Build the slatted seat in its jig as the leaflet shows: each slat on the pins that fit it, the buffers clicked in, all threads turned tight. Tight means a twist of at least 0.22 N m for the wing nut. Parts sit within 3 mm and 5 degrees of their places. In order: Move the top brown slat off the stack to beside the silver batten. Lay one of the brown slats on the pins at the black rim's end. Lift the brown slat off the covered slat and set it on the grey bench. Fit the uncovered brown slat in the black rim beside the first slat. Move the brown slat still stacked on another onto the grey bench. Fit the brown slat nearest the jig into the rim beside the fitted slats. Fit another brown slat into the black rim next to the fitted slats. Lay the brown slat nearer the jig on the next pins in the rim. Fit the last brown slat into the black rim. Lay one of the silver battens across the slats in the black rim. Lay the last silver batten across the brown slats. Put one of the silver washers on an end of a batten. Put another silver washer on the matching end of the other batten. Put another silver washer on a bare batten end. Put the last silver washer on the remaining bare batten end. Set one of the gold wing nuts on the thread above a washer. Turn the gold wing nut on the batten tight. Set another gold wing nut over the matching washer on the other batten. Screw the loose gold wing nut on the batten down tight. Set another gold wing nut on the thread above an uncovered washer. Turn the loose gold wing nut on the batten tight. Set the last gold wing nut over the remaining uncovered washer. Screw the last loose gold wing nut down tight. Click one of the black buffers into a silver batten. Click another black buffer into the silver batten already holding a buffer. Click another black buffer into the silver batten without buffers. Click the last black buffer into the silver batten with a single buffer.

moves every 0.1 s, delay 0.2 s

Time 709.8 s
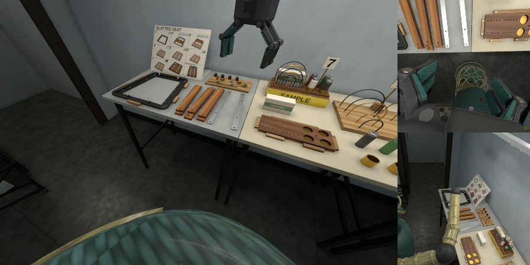C545 R532536357500600500573500432112e616498272 E543545

hold
R500498500
R500493500e500493500
R499487500e500486500
R499481500e500481500
R500476500e499479500
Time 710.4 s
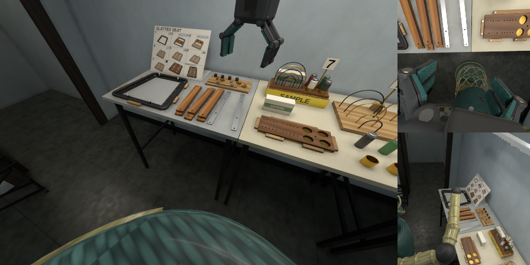C545 R532535357500600500573500432112e615499272 E543545

R500474500e499478499
R500478500e499479500
R500480500e500480500
R500480500e500480500
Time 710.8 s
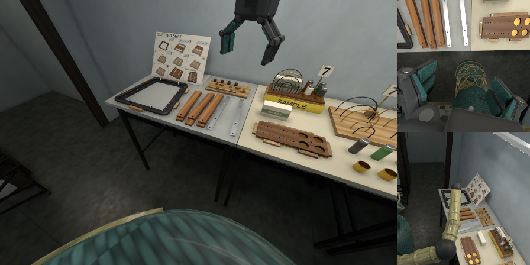C545 R532534357500600500573500432112e615499272 E543545

R500481500e500481500
R499481500e500481500
R499481500e500481500
R500481500e500481500
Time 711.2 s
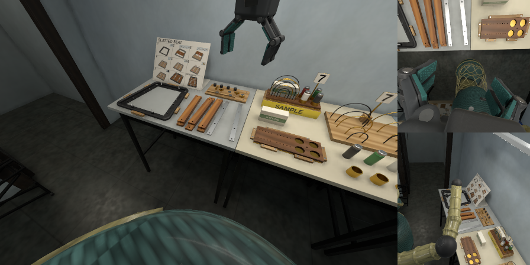C545 R532534357500600500573500432112e615499272 E543545

R500482500e500481500
R500481500e500481500
R500482500e501481500
R500482500e501481500
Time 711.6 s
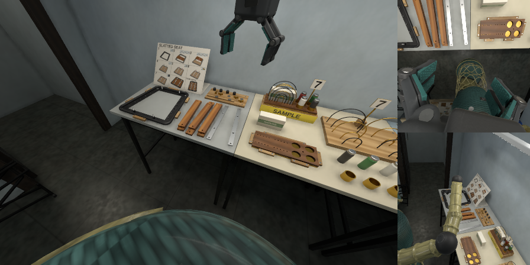C545 R532534357500600500573500432112e615499272 E543545

R500484500e501481501
R499488500e502485501
hold
hold
